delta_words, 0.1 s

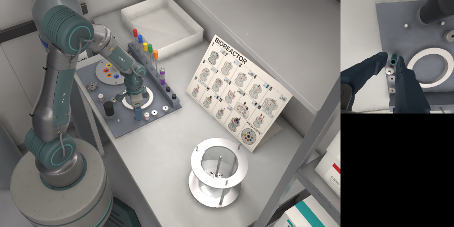R -138 1170 893, 0 100 -1, -19 1 98, 25. Base. Camera 1223, 0 80 60, 100 0 0

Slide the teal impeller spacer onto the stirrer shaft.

R right 1 down 13 tipaway 0 B500500500
